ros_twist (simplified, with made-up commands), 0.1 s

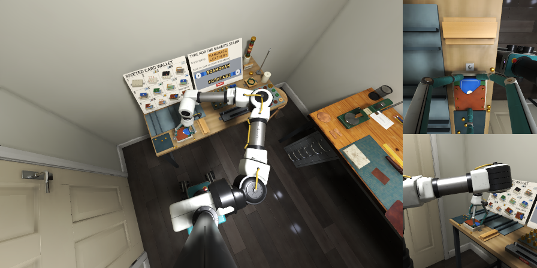R 498 -47 39, -1 8 -100, -91 41 4, 77, tips 0 -25 200, 21 12 199, -74 43 200. Camera 105 -23 969, 34 -11 -93, -30 -95 0

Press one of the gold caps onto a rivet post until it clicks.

twist: {linear: {x: 0.000, y: 0.000, z: 0.000}, angular: {x: 0.00, y: 0.00, z: 0.00}}
gripper: {position: 0.076}
thumb: {thumb_x: 0.000, thumb_y: 0.000, thumb_z: 0.000}
index: {index_x: -0.005, index_y: 0.001, index_z: 0.020}
middle: {middle_x: 0.000, middle_y: 0.000, middle_z: 0.000}
